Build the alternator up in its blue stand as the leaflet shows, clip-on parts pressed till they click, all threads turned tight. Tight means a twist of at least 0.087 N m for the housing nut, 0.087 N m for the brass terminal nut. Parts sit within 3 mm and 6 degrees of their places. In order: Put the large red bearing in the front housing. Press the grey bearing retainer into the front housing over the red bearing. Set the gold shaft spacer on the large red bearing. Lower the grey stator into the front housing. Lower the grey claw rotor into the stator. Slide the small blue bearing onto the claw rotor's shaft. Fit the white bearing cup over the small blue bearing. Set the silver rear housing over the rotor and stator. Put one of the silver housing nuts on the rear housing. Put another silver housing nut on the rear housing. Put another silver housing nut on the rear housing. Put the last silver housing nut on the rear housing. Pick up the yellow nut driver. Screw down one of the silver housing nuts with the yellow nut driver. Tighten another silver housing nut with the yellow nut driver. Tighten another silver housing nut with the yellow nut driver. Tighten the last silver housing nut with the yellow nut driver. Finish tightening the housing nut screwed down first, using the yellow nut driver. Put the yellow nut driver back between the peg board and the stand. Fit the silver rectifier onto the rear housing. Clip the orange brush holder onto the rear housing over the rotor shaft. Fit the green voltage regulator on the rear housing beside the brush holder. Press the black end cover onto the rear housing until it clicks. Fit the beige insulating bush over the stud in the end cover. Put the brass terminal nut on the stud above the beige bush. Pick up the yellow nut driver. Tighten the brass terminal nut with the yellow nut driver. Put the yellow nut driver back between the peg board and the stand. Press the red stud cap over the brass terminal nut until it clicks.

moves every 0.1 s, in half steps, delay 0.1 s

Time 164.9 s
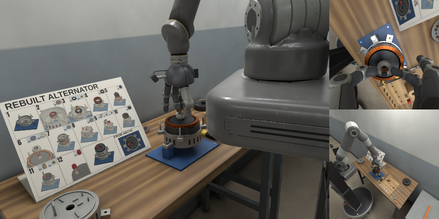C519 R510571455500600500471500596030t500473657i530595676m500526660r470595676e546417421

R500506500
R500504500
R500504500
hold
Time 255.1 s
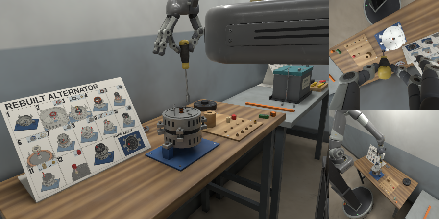C519 R516516476500600500408500460025t500476675i530594677m500524677r470598675e516383401

R477502495500426500500
R484504497500446500500
R489504499500464500500
R496504499500482500500
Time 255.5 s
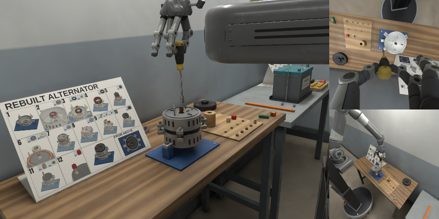C519 R512517475500600500440500420025t500476675i530594677m500524677r470598675e520382402

R497502499501494502500
R499502498t500531486
R502500499500500500500
hold
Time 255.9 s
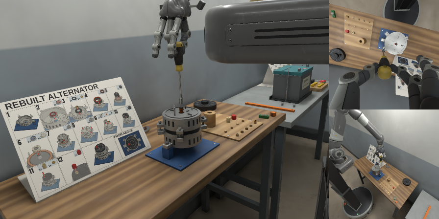C519 R511518475500600500445500417025t500476675i530594677m500524677r470598675e521382403

hold
hold
R516508518487498506500
R530518534477498514500
R530524541478500516500
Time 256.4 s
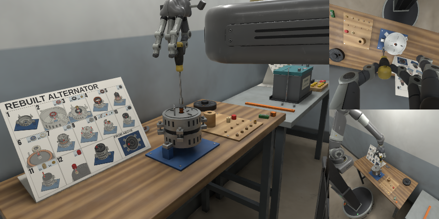C519 R512518476498600497445496416025t500476675i530595677m500524677r470598675e521383406

R524522534483500514500
R518520524485500511500e531530562
R518520522487500511500e553528565
R520524529487500511500e563528564
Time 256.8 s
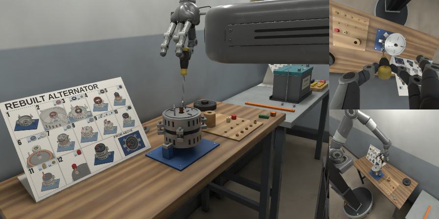C519 R517523483489598482447478418025t500476675i530594677m500524677r470598676e525391422

R515520520490500508500e548520545
R504512505e525508519
R496504495e514500504
R496500493e512496498
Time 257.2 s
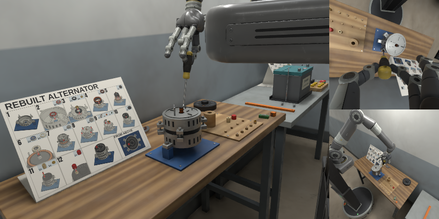C519 R520528487484595474448470420025t500476675i530594677m500524677r470598676e536395432

R496500495e511494496
R496500493e510494497
R490498482506500498500e508486485
R483496474513500494500e507474468
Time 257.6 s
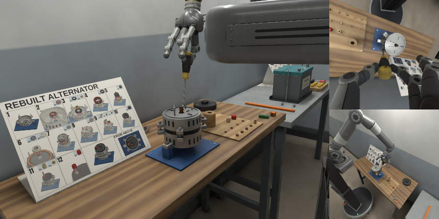C519 R519527486484595475448470420025t500476675i530594677m500524677r470598676e538394431

R478496465515500489500m500452472e499468458
R473496462517500488500e488466451
R473498462519500487500
R476502466517500488500
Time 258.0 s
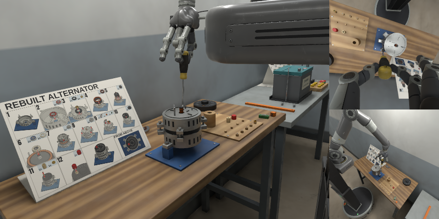C519 R515526480491599487446484417024t500476675i530594677m500524677r470598676e537387422

R483504474511500490500
R491504486506500494500
R496506495503500497500
hold
